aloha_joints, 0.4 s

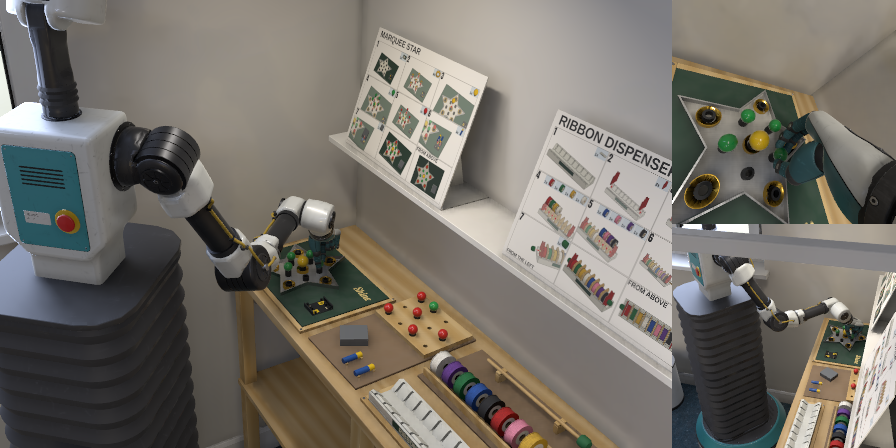R joints 18 16 74 22 -55 -13, 538 -339 47, 1 -1 -100, 99 11 1, 14, tips 14 32 124, 23 60 124, 6 61 124, -10 43 56, -22 42 51. Torso joints 447. Base. Camera -1188 -743 1160, 85 18 -49, 21 -98 1
[0.314, 0.271, 1.287, 0.380, -0.966, -0.229, 0.14, 0.014, 0.032, 0.124, 0.023, 0.060, 0.124, 0.006, 0.061, 0.124, -0.010, 0.043, 0.056, -0.022, 0.042, 0.051, 0.447, 0.000, 0.000, 0.000]

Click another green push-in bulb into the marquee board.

[0.305, 0.276, 1.320, 0.379, -0.997, -0.215, 0.00, 0.018, 0.058, 0.114, 0.021, 0.050, 0.121, 0.006, 0.050, 0.120, -0.010, 0.044, 0.056, -0.022, 0.042, 0.052, 0.447, 0.000, 0.000, 0.000]
